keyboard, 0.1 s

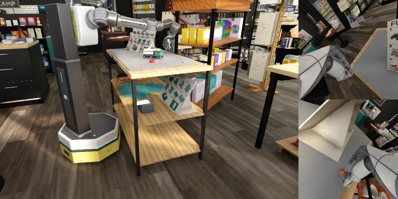R 171 265 1973, 0 100 0, -56 0 83, 15, tips 16 29 122, 18 73 123, 7 47 80, -11 43 71. L -429 17 2197, -1 100 0, -10 0 -99, 0, tips 17 -40 134, 17 -61 135, 7 -47 80, -11 -43 71. Base. Camera 1167, -1 38 92, 100 2 0

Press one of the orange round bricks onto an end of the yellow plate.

R> s1
